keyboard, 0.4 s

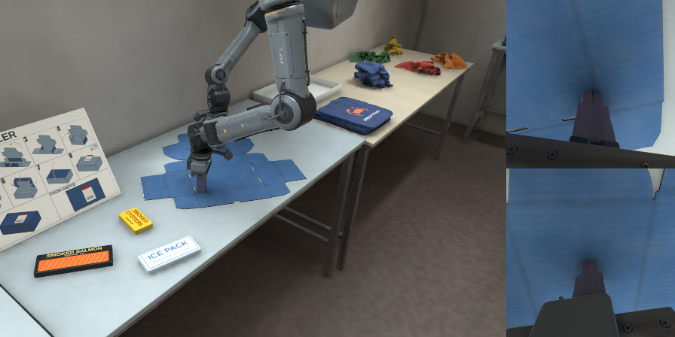R -97 803 1537, 0 100 0, 46 0 -89, 0. L -133 803 1216, 0 100 0, -11 0 -99, 0. Base. Camera 818, 3 51 86, 100 -5 0

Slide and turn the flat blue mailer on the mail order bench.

R> z4 L> d42 f1 s1 q6 z5
